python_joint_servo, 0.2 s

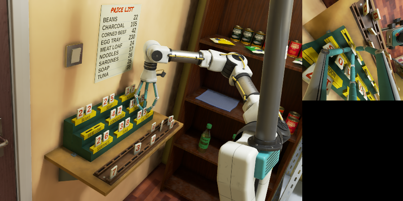R joints 127 42 -105 96 110 -91 -81, 663 -218 93, -5 0 -100, -68 74 4, 19, tips 0 -15 199, 16 9 200, -12 7 199. Torso joints 179. Base. Camera -80 733 711, 54 -72 -43, -74 -65 17
arm.servo_j([2.216, 0.725, -1.836, 1.668, 1.911, -1.586, -1.415])
arm.gripper.move(0.019)
arm.move_thumb(0.000, -0.015, 0.199)
arm.move_index(0.016, 0.009, 0.200)
arm.move_middle(-0.012, 0.007, 0.199)
torso.move(0.179)
base.move(0.000, 0.000, 0.000)

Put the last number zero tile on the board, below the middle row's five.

arm.servo_j([2.251, 0.735, -1.812, 1.660, 1.939, -1.637, -1.423])
arm.gripper.move(0.028)
arm.move_thumb(0.000, -0.020, 0.199)
arm.move_index(0.018, 0.010, 0.200)
arm.move_middle(-0.018, 0.010, 0.199)
